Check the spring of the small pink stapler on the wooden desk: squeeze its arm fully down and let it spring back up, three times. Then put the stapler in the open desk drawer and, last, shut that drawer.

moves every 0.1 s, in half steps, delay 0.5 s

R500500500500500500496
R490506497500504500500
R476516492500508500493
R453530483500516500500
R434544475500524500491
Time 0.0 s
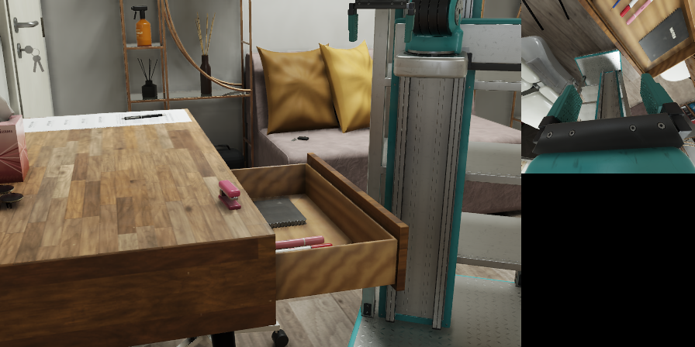C517 R558526540500600500405500532094e592430594

R419554469500528500500
R412556468500530500491
R410558466500532500500
R410558468501532502492
R410560466499532503500
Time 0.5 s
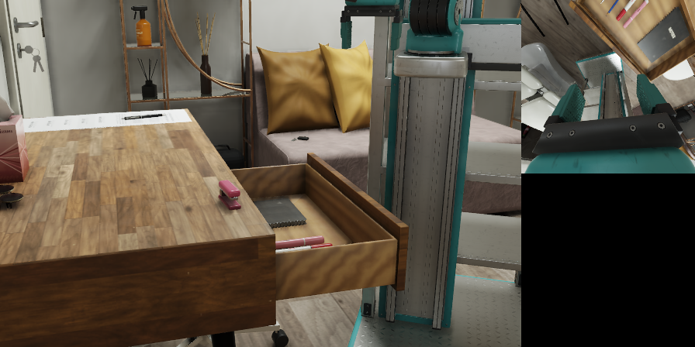C517 R549532537500600500409500542074e585434587

R410558468499532503491
R410558466500534500500
R409560464500534500491
R410558466498532501500
R410556466499532503493
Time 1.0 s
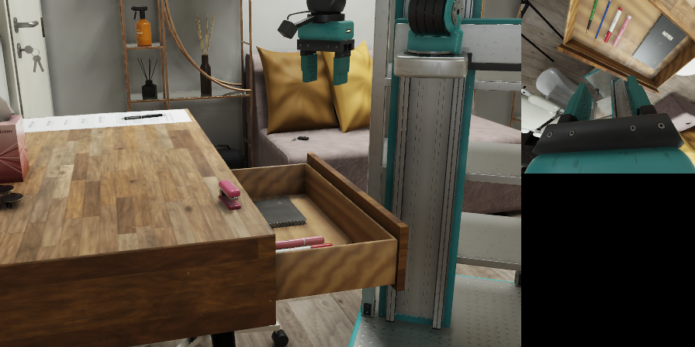C517 R526547528500600500425500566057e567448573

R410558466501532502500
R414558467500530500496
R429546472498526501500
R446536479499520503500
R470518487499510503500
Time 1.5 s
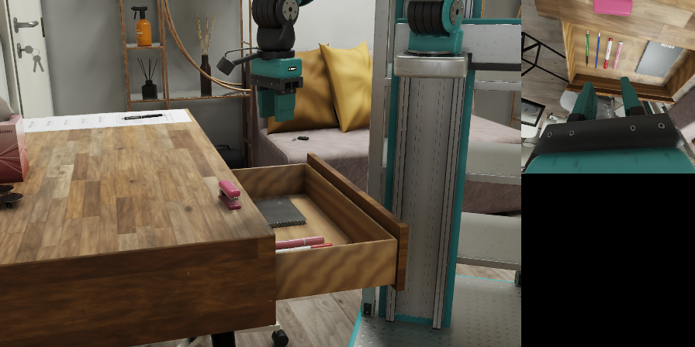C517 R502563520500600500447500585032e550470564

R487508494500504500500
hold
hold
R499500498500500500472
R501512491
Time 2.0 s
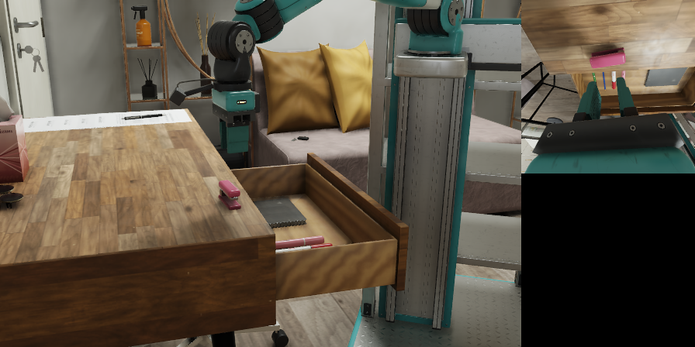C517 R486574514500600500466500594028e541493560

R505526483
R508542474500498500500
R508550468
R506552470
R505550479
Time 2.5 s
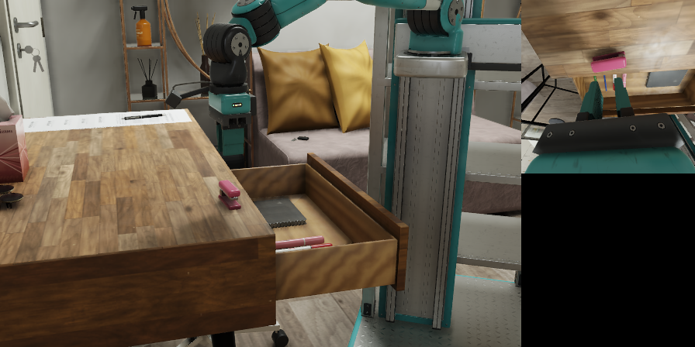C517 R485575513500600500466500594000e540496560

R503544490
R503540497
R502534499
R503538501
R503540503500500500500
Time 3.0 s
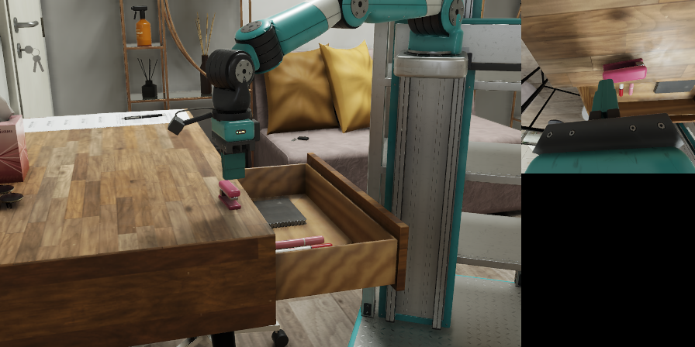C517 R487587506500600500465500594000e541511556

R503542503
R504540505
hold
R504538505
hold
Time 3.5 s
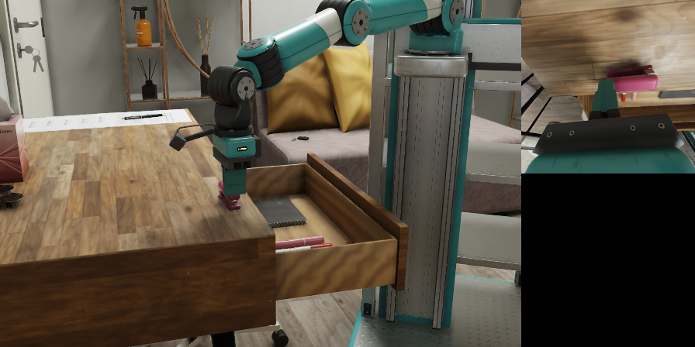C517 R487592505499600500465500594000e541517555

hold
R504518505
R503498503
R503486501
R503480501
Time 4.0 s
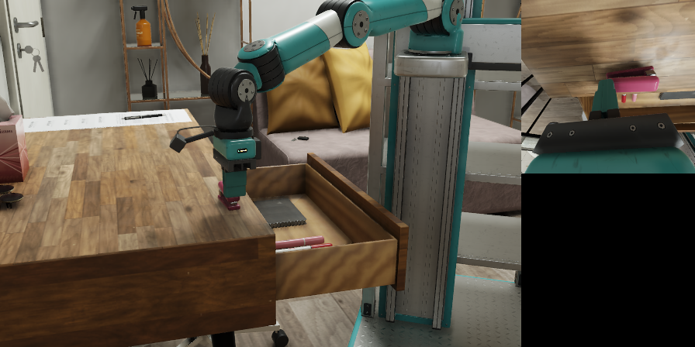C517 R487592505499600500465500594000e541518555

R500482500
hold
hold
hold
R501512502
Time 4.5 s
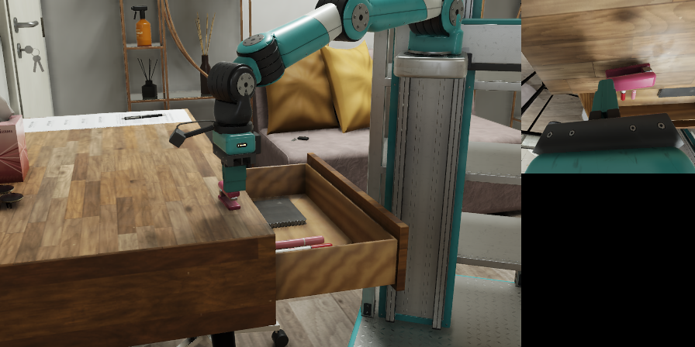C517 R487589505500600500465500594000e541513555

R501526502
R503536501
R503540501
R503544503
R503544503
hold
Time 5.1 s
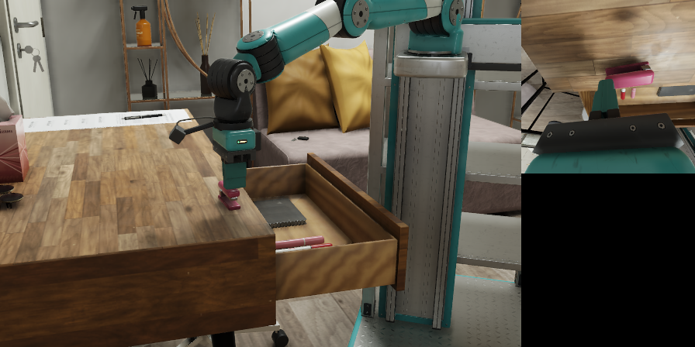C517 R487590506500600500465500594000e541514556

hold
R504538505
hold
R504534505
R504518505
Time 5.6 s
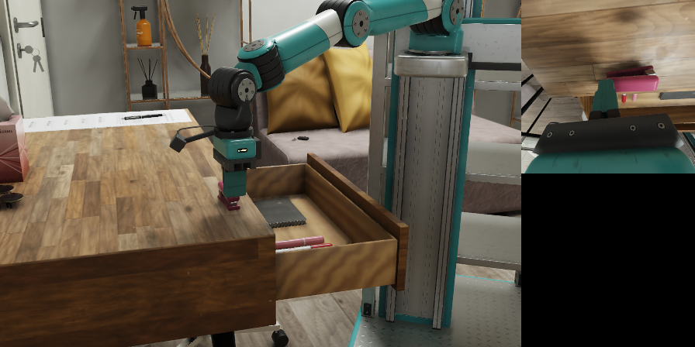C517 R487592505499600500465500594000e541518555

R503500503
R503488501
R503478501
R500482500
hold
R500500500
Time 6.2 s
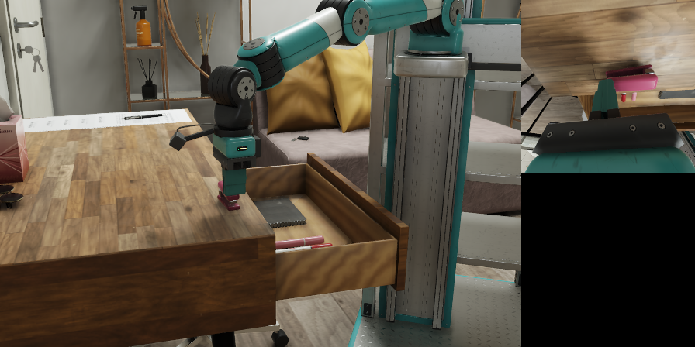C517 R487591505499600500466500594000e541516555

hold
hold
R500512500
R501526502
R503538501
